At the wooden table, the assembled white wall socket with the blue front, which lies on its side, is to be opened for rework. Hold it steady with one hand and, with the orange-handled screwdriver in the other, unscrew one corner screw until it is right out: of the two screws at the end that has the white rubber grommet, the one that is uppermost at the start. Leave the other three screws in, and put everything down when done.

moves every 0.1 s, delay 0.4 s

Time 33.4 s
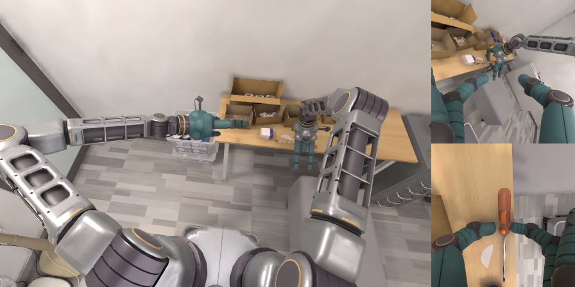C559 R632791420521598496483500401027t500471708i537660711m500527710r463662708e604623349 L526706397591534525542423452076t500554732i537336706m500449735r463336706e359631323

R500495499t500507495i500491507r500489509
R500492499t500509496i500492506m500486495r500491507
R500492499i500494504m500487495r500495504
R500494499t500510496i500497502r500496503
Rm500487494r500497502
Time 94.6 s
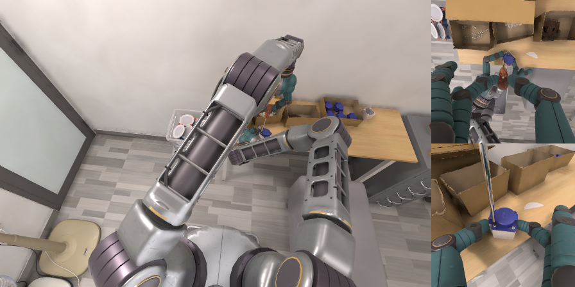C559 R575783433555550567578498437057t500455723i537636728m500541724r463625732e598657351 L571717436499600503600502494018t500525730i537376733m500478733r463376732e521590341

hold
L497508498500498501500
hold
hold
L497508497500492500500
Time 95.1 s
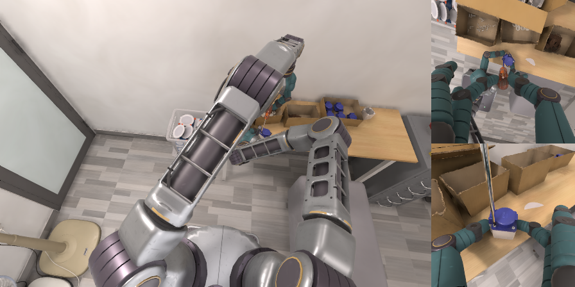C559 R575783433555550567578498437057t500455723i537635728m500541724r463625732e598657351 L571717436498600503598501519018t500525730i537376733m500478733r463376732e523591341

L497508497500484500500
L498508498500481500500
L498508498500483500500
L497508498500489500500
hold
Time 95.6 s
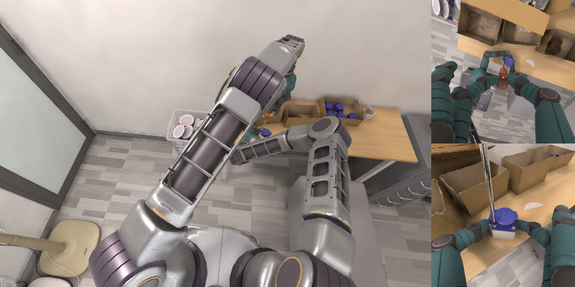C559 R575783433555550567578498437057t500455723i537635728m500541724r463625732e598657351 L570717436498600503596502526018t500525730i537376733m500478733r463376732e524591340

hold
hold
L498508498499492500500
L498508498499484500500
L497509498500481500500
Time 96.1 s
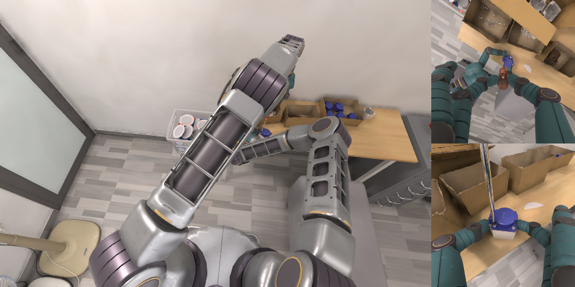C559 R575783433555550567578498437057t500455723i537635728m500541724r463625732e598657351 L570717436497600502590501544018t500525730i537376733m500478733r463376732e525592340

L497509498500483500500
L497509498500489500500
hold
hold
L498503498
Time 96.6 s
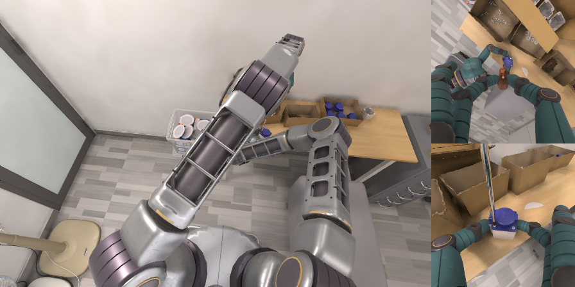C559 R575783433555550567578498437057t500455723i537635728m500541724r463625732e598657351 L571717435498600501579501561018t500525730i537376733m500478733r463376732e526593340

L498498498500502500500
L498498498500520500500
L499498499500539500500
L499498499500549500500
L499498499500551499500
L499498498500550499500
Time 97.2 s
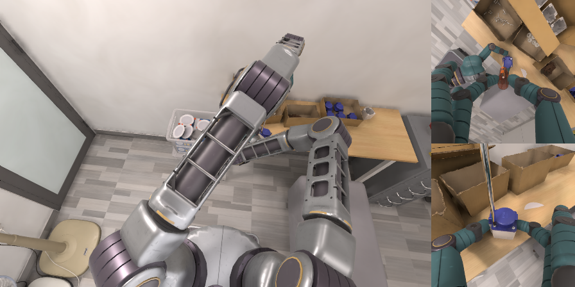C559 R574783433555550567578498437057t500455723i537635728m500541724r463625732e598657350 L570717435497600501577501564019t500525731i537376733m500478733r463376732e526593339

L499498499499550499500
L499498498499550500500
L499498499499550499500
L498498498499550499500
L498498498499550499500
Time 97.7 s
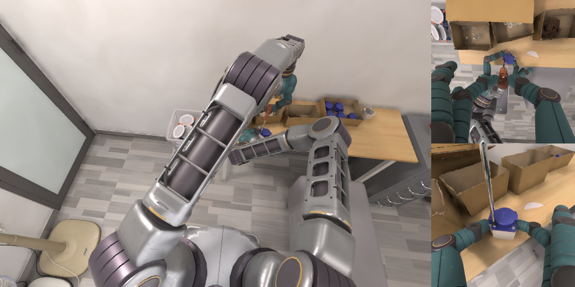C559 R574783433555550566578498437057t500455723i537635728m500541724r463625732e598657350 L570717435498600504598502482019t500526731i537375733m500478733r463376732e521588341

L498497498500549499500
L498498499500549500500
L499498498499550500500
L499498499499550500500
L498498499500550499500
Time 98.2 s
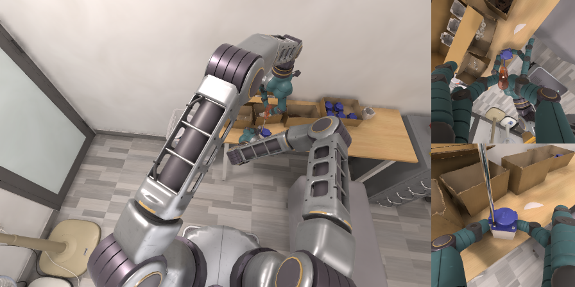C559 R574783433555550566578498437057t500455723i537635728m500541724r463625732e598657350 L571717434501600503540502408019t500526731i537376733m500478733r463376732e512586346

L498498498500550499500
L497498498500550500500
L498498499500549500500
L499498499500549500500
L498498499500550500500
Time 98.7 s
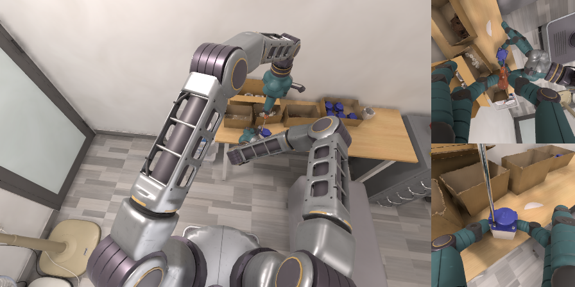C559 R574783433555550566578498437057t500455723i537635728m500541724r463625732e598657350 L571717434503600501447503416019t500526731i537376733m500478733r463376732e503588351

L498499499500550500500
L498498499500550499500
L498498499500550499500
L498498500501550500500
L498498500501549500500
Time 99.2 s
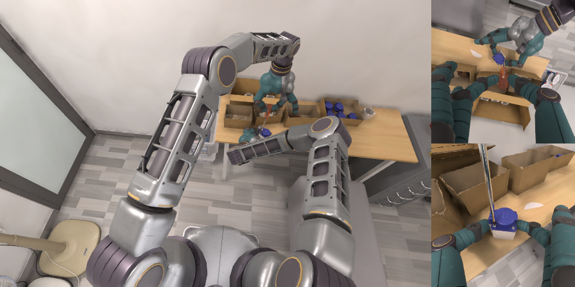C559 R574783433555550566578498437057t500455723i537635728m500541724r463625732e598657350 L570717434502600498400502496019t500526731i537376733m500478733r463376732e498594356

L498502499501534500500
L499505499
L499505498
hold
L499505498500499500500
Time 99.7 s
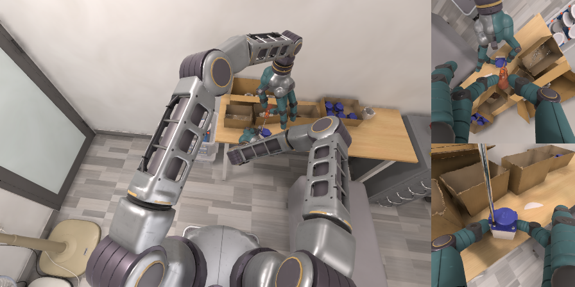C559 R575783433555550566578498437057t500455723i537635729m500540724r463625732e598657350 L570717434499600497441502580019t500526731i537376733m500478733r463376732e496599359

hold
hold
L498504498500494500500
L498504498500486500500
L498505497499481500500
L499505497499480500500
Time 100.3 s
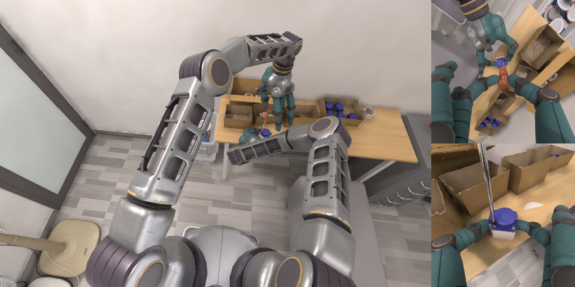C559 R575783433555550567578498437057t500455723i537635729m500540724r463625732e598657351 L570717435499600498450501587019t500526731i537376733m500479733r463376732e496600360

L498505498500480500500
L498505497500480500500
L498505497500480500500
L498505498500480500500
L499505498499480500500
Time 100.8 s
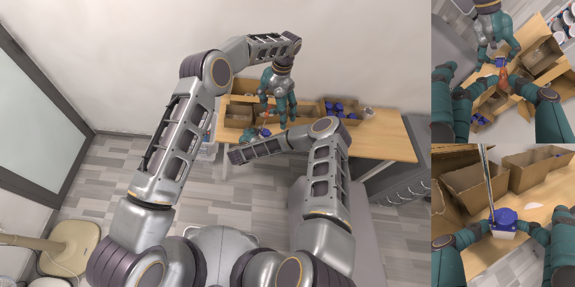C559 R575783433555550567578498437057t500455723i537635729m500541724r463625732e598657351 L570717435500600497432502573019t500525731i537376733m500479733r463376732e496599359

L498505498499480500500
L499505497500480500500
L499505497500480500500
L499505497500480500500
L499505497499479500500
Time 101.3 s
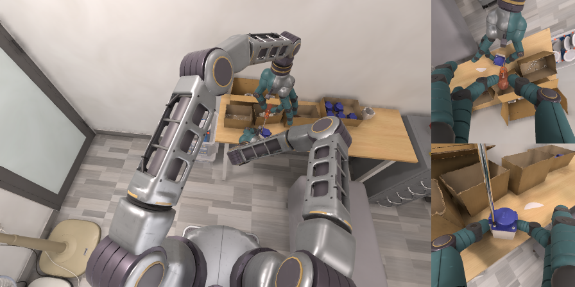C559 R575783433555550567578498437057t500455723i537635729m500541724r463625732e598657351 L570717435501600498410502544019t500525731i537376733m500479733r463376732e497597358

L498505498499479500500
L498505498500480500500
L498505497500481500500
L498505497500481500500
L498505498499480500500
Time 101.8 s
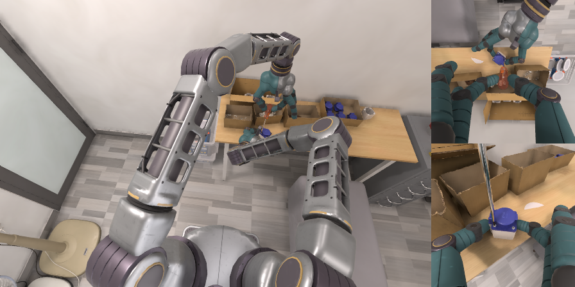C559 R575783433555550567578498437057t500455723i537635729m500541724r463625732e598657351 L571717435502600498400502510019t500525731i537375733m500478733r463376732e498595357

L498505498499480500500
L498505498500480500500
L498505498500480500500
L499505498500480500500
L499505498500480500500
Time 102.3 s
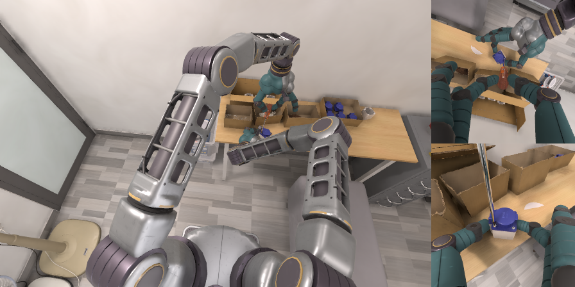C559 R575783433555550567578498437057t500455723i537635729m500541724r463625732e598657351 L570717435503600499403502474019t500525731i537376733m500478733r463376732e499593355

L498506497500480500500
L498505498500480500500
L498505498500480500500
L499505498499480500500
L498505498499480500500
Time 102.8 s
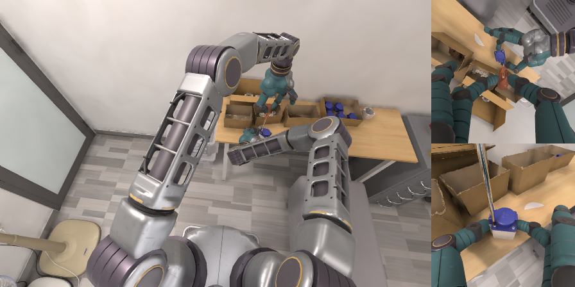C559 R575783433555550567578498437057t500455723i537635729m500541724r463625732e598657351 L571717435503600500419503442019t500525731i537376733m500478733r463376732e501591354

L498505498500480500500
L497505498500481500500
L498505497500481500500
L498505498500480500500
L498505498500480500500e505507502
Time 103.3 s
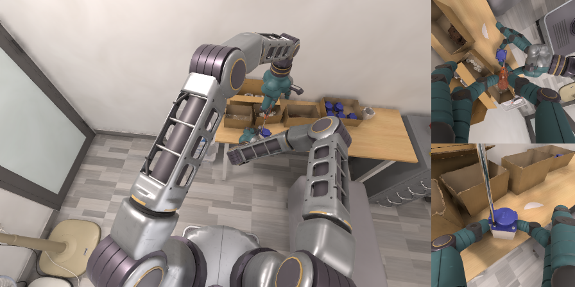C559 R575783433555550567578498437057t500455723i537635729m500541724r463625732e598657351 L571717435503600501445502417019t500525731i537376733m500478733r463376732e504589352

L498505499500486500500
hold
hold
L497505498500492500500
L497505498500483500500
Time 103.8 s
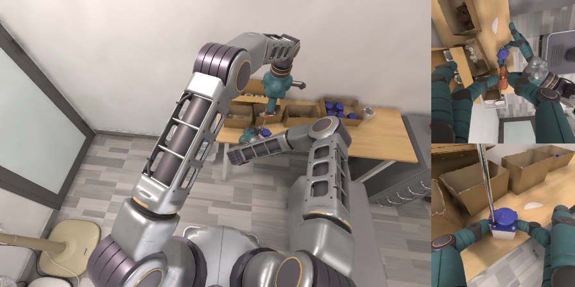C559 R575783433555550567578498437057t500455723i537635729m500541724r463625732e598657351 L571717435503600502478503403019t500525731i537376733m500478733r463376732e506588350

L498505497500480500500
Rm500477493 L499505497500480500500
L498505498500480500500
L498505499500480500500
L498505498500480500500
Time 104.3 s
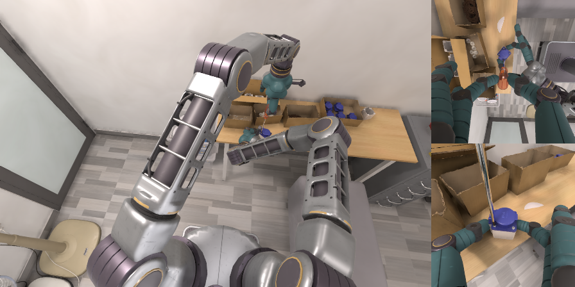C559 R575783433555550567578498437057t500455723i537635729m500541724r463625732e598657351 L571717435503600503494503400019t500525731i537375733m500478733r463376732e507587349

L498505498500480500500
L497505498500480501500
L497506498499480501500
L498506498500480500500
L498506499500480500500
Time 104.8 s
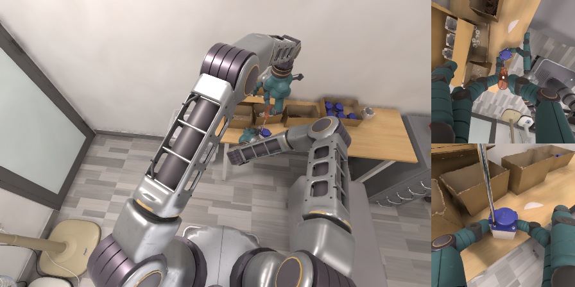C559 R575783433555550567578498437057t500455723i537635729m500541725r463625732e598658351 L571717435502600504530503405019t500525731i537376733m500478733r463376732e510587347

L497506498500480500500
L497506498500480500500
L498506498500480500500
L498506498500479500500
L498506498500479500500
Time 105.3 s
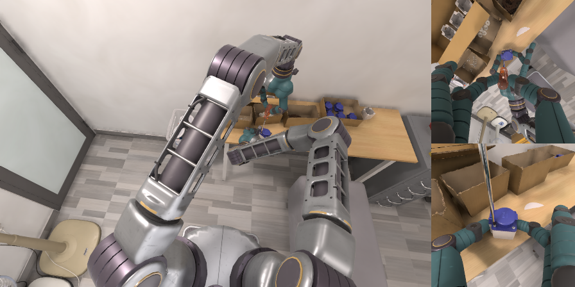C559 R575783433555550567578498437057t500455723i537635729m500541725r463625732e598657351 L571717435501600504562502421019t500525730i537375733m500478733r463376732e514587345

L498506498500479500500
L498506498500480501500
L498506498500480501500
L498506498500479500500
L498506498500479500500
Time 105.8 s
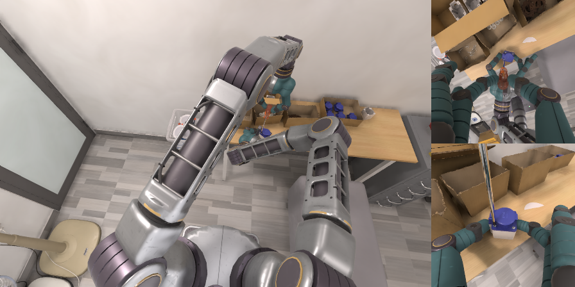C559 R575783433555550567578498437057t500455723i537635729m500540725r463625732e598657351 L571717435500600504586502448019t500525730i537376733m500478733r463376732e517588343

L497506498500480500500
L498505498500480500500
L498506498500480500500
L498506498500480500500
L497506498500480500500
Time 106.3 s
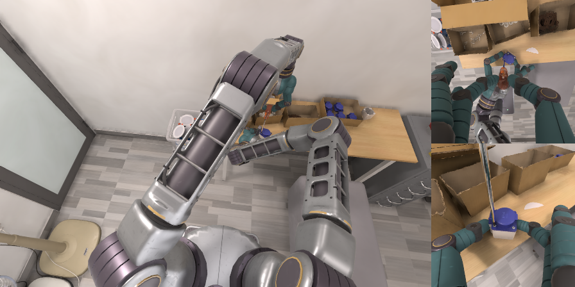C559 R575783433555550567578498437057t500455723i537635729m500540725r463625732e598657351 L571717435499600503599502483019t500525731i537375733m500478733r463376732e521589342

L497506498500480500500
L498506498500479500500
L499506498500479500500
L498506498500480500500
L498506497500480500500
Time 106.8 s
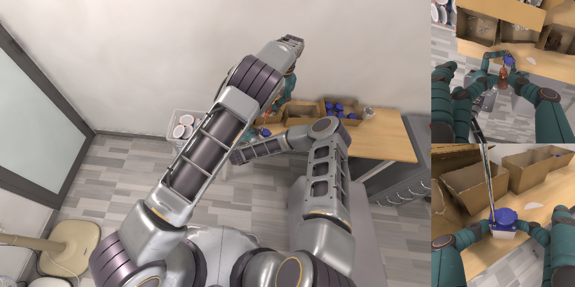C559 R575783433555550567578498437057t500455723i537635729m500541725r463625732e598657351 L570717436498600503598502518019t500525730i537376733m500478733r463376732e523591340

L498506498500479501500
L498506498500481501500
L498506498500488500500
hold
hold
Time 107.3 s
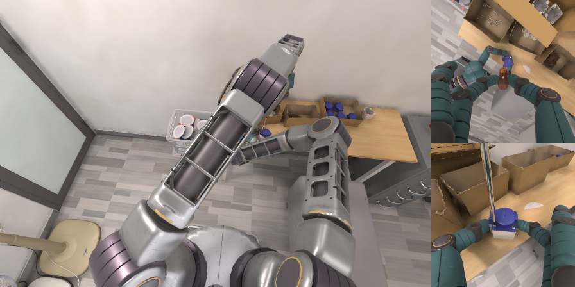C559 R575783433555550567578498437057t500455723i537635729m500541725r463625732e598657351 L570717435498600502585501552019t500525731i537376733m500478733r463376732e526592339

hold
L498502498
L498499498500503500500
L498499499500521500500
L499499499500541500500
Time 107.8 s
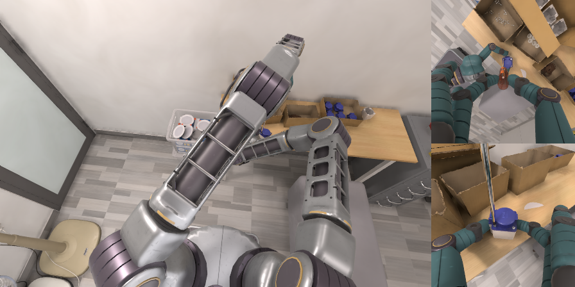C559 R575783433555550567578498437057t500455723i537635729m500541725r463625732e598657351 L570717435497600501575501566019t500525731i537376733m500478733r463376732e527593339

L499499499500551499500
L499499498500552499500
L499499498500552499500
L499499499500552500500
L498499499499552500500
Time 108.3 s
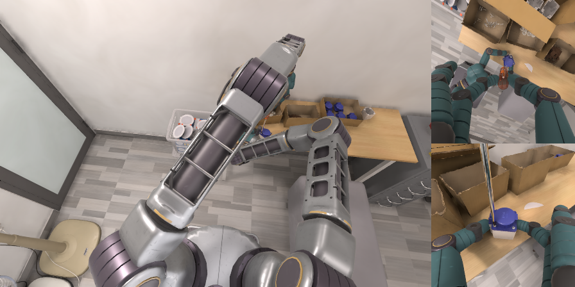C559 R574783433555550566578498437057t500455723i537635729m500541725r463625732e598657350 L570717435497600502595502530019t500526731i537376733m500478733r463376732e525591339

L499499498499551499500
L498499498499551499500
L498498498499551500500
L498498499499551500500
L498499499499550499500
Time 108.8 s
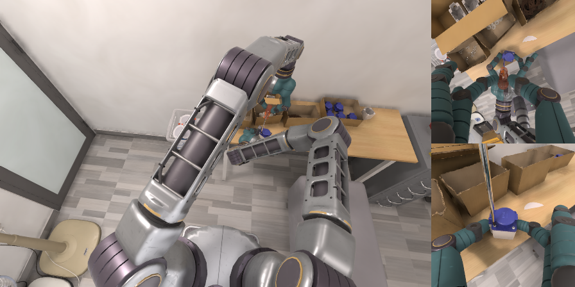C559 R574783433555550566578498437057t500455723i537635729m500541725r463625732e598657350 L570717435500600504576503435019t500526731i537376733m500478733r463376732e517587343

L498498498499550499500
L498498498500549500500
L499498499500549500500
L498498499500549500500
L498499498500549500500
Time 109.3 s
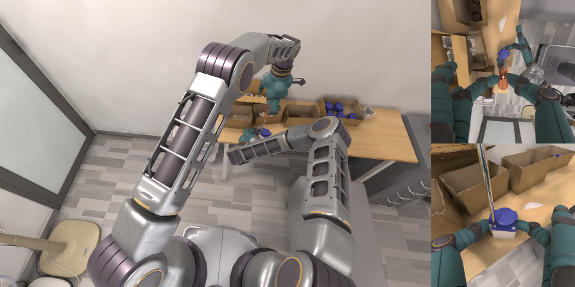C559 R574783433555550566578498437057t500455723i537635729m500541725r463625732e598657350 L570717434503600502487502401019t500526731i537376733m500478733r463376732e507587348

L498498499500549499500
L498498499500549500500
L498498499500549500500
L498499499500549500500
L498498500500549500500
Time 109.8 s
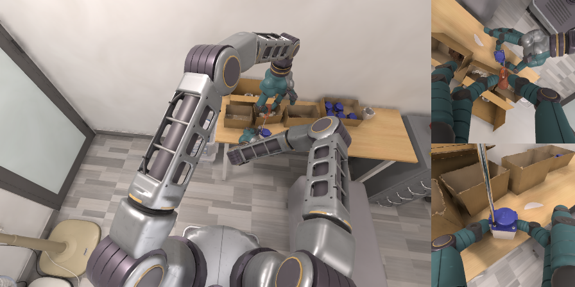C559 R575783433555550566578498437057t500455723i537635729m500541725r463625732e598657350 L571717434503600499411502454019t500526731i537376733m500478733r463376732e500590354

L497499499500549500500
L498498499501549499500
L498498499501549499500
L498498499501549500500
L499499500500547500500
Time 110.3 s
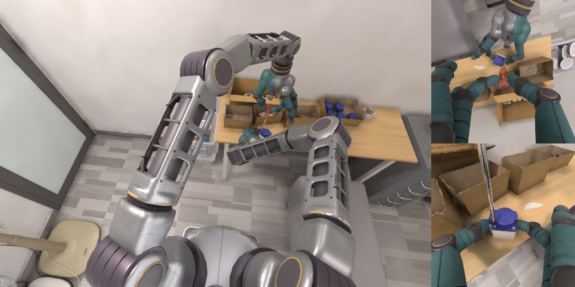C559 R575783433555550566578498437057t500455723i537635729m500541725r463625732e598657350 L570717434500600497411502546019t500526731i537376733m500479733r463376732e497597358

L499504500500530500500
L498509499
L498509498501500499500
hold
hold
